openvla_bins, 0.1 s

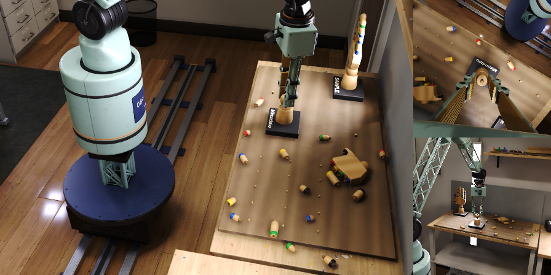R 240 -127 1394, 0 77 64, -15 -63 76, 36. Base. Camera 917, 0 -77 -64

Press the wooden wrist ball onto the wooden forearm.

128 129 129 127 127 129 0 128 128 128
